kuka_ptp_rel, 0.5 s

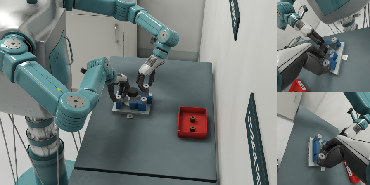R joints 80 40 -94 130 47 -59 43, 367 -42 72, 0 -1 -100, 57 82 -1, 25, tips 14 27 124, 24 66 125, 6 66 125. L joints 81 17 -83 65 113 -82 -85, 474 45 71, 0 1 -100, 63 78 1, 23, tips 17 -29 124, 24 -67 125, 6 -67 125. Torso joints 343. Base. Camera 600 -1296 1062, -9 79 -61, 99 12 0

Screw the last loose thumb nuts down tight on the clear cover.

R: PTP_REL {A1 5.00, A2 -3.57, A3 -1.58, A4 -17.24, A5 48.24, A6 5.23, A7 -73.94}
R: GRIP(27.9)
R: SET_thumb({thumb_x 1.3, thumb_y -0.8, thumb_z 0.0})
R: SET_index({index_x 0.0, index_y 1.6, index_z 0.0})
R: SET_middle({middle_x 1.0, middle_y 1.0, middle_z 0.0})
L: PTP_REL {A1 1.39, A2 14.36, A3 -6.02, A4 26.80, A5 -19.56, A6 29.11, A7 56.21}
L: GRIP(24.4)
L: SET_thumb({thumb_x -0.2, thumb_y 1.9, thumb_z 0.0})
L: SET_index({index_x 0.0, index_y 1.1, index_z 0.0})
